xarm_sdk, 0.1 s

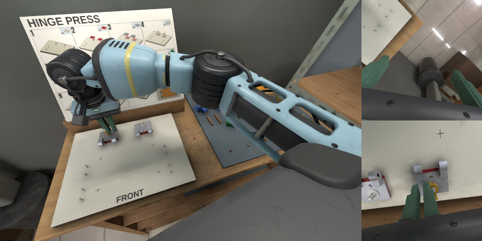R 555 59 63, 0 -1 -100, 6 100 -1, 8. L 399 308 241, -1 0 -100, -42 91 0, 110. Base. Head -25 48. Camera 199 -33 419, 61 -28 -74, -42 -91 0
right.set_servo_cartesian([555.2, 59.2, 62.6, -179.6, -0.2, 176.7])
right.set_gripper_position(59)
left.set_servo_cartesian([399.1, 307.6, 241.5, 179.8, -0.3, -155.4])
left.set_gripper_position(850)
base.move(0.0, 0.0, 0.0)
head.move(-24.9, 48.0)

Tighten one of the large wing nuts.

right.set_servo_cartesian([566.4, 76.1, 66.6, -179.6, -0.2, 185.7])
right.set_gripper_position(193)
left.set_servo_cartesian([399.1, 307.8, 241.5, 179.8, -0.3, -155.4])
base.move(0.2, -0.2, 0.0)
